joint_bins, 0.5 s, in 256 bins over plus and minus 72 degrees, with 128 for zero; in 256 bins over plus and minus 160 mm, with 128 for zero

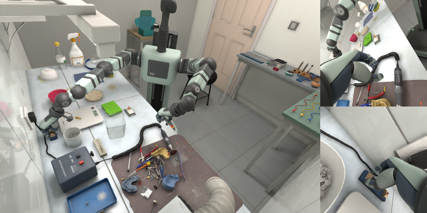R joints 101 14 6 26 33 -36 2, 706 -430 25, 0 1 -100, 70 -71 0, 9, tips 13 23 104, 13 53 105, 6 37 55, -8 34 49. L joints 123 18 37 64 12 -75 -110, 554 112 114, 0 0 -100, 35 94 0, 24, tips 12 -21 105, 20 -58 105, 5 -58 105, -8 -34 55. Torso joints 575. Base. Camera 1197 128 728, -78 -6 -62, -16 98 11

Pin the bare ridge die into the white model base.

131 128 128 130 130 128 127 0 128 128 128 128 128 128 128 129 127 128 128 128 128 128 128 128 128 128 128 76 128 128 128 128 128 128 128 128 128 128 128 128 128 128 128 128
